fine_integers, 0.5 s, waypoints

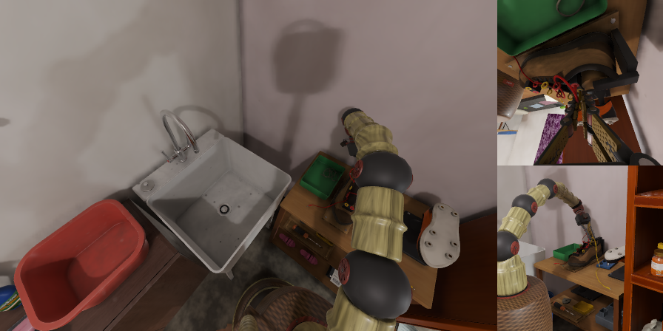R 707 86 157, -25 -67 -69, 93 -36 1, 5. Base. Head 39 54. Camera 35 240 841, 46 37 -81, 62 -78 0
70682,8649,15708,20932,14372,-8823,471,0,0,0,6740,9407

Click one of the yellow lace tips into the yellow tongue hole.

70502,8506,14674,20961,14429,-8876,11,9,-3,1,6725,9414
